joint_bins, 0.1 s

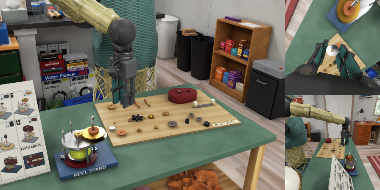R joints 119 14 54 79 -55 -70 92, 847 18 192, 0 0 -100, -67 -74 0, 35. Torso joints 550. Camera 1755 49 631, -91 3 -42, 3 100 2

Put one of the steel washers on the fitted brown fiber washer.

128 130 128 120 129 123 119 69 127
